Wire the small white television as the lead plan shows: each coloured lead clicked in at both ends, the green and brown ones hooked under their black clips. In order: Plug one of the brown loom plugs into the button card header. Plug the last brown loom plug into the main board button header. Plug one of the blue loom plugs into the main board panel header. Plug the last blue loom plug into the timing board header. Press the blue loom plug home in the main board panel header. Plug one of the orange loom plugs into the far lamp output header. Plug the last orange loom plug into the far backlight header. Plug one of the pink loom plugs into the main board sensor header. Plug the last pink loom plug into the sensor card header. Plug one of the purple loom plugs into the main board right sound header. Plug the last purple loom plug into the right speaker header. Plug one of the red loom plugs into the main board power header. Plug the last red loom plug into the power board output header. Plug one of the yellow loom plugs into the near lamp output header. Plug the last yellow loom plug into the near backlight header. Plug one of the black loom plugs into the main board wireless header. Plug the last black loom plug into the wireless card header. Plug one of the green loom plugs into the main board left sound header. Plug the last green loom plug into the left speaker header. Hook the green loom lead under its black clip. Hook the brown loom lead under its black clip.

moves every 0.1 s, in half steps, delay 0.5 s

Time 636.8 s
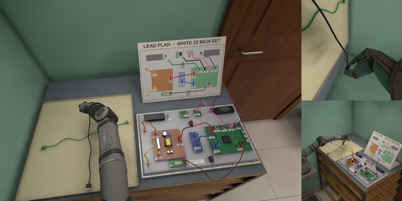C554 R432661359499563577401490507006t514526605i513551606m505538553e478616251

hold
hold
hold
R510474482505510511500
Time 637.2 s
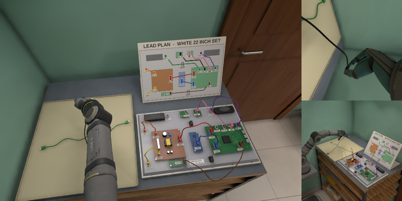C554 R436646351509569571404486526006t514526605i513551606m505538553e476601238

R519448465509520523500
R525430449511532526500t500513496i502487495
R526432447511538521500
R519444451507542512500
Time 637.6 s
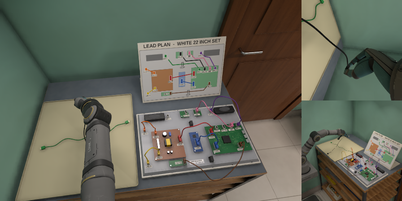C554 R437645351509570571405486526006t514526605i513551606m505538553e475600238

R517454455506544506500
R513456457509546504500e438468426
R515454456512548504500e443474427
R517452452511548507500e464480433
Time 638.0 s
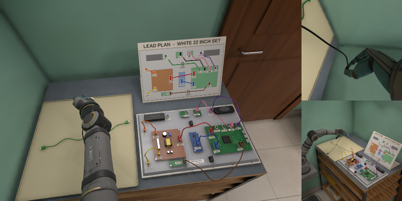C554 R439637346510567573410474536006t514526605i513551606m505538553e479595231

R521456450507548507500
R523458446501546509500
R523460441492544510500
R520460441482540513500
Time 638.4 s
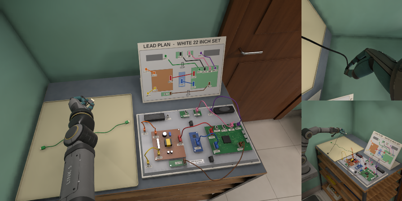C554 R442629338526565572423469556006t513526604i513551605m505538553e474588219

R519462439473536517500
R518464442467530518500
R517468443461522521500
R519470446461516524500
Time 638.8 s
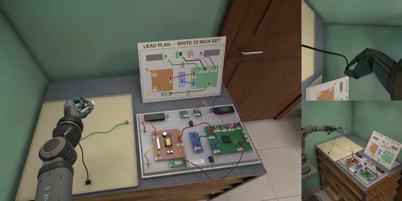C554 R446621330541563566442463572006t513526604i513551605m505538553e469585209

R517474447460510527500
R518476449461504529500
R516478453464498529500
R511486468473496521500
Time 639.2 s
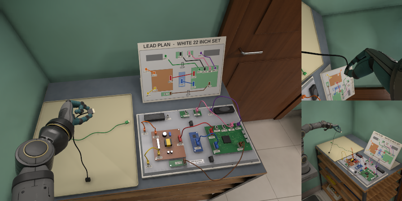C554 R449616319546575547461469587006t513526604i513551605m505538553e471584203

hold
hold
R500498500
hold
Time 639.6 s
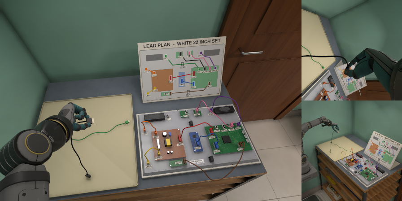C554 R451612309536590526470484594006t513526604i513551605m505538553e472584200

hold
hold
hold
hold
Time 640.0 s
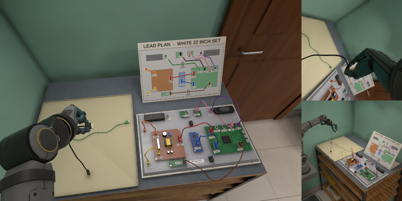C554 R452611306529594519469490595006t513526604i513551605m505538553e473584200

hold
hold
R502502503
hold
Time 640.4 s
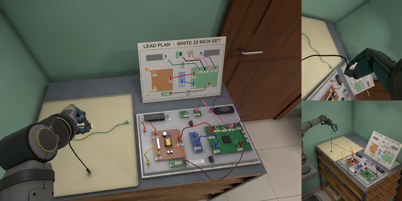C554 R452611306529594519469490595006t513526604i513551605m505538553e473584200

hold
hold
hold
hold
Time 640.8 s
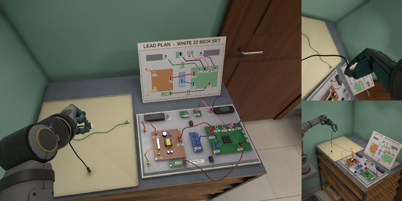C554 R452611306529594519469490595006t513526604i513551605m505538553e473584200

hold
hold
hold
hold
